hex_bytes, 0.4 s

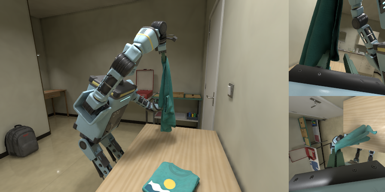R 135 -55 956, 22 82 53, -7 56 -83, 3. L 106 240 973, -23 -27 -94, -97 0 23, 44. Base. Camera 1346, 0 20 98, 100 2 0

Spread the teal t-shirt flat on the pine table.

800800800800800800FEE8018008008087E37E5F66800800800
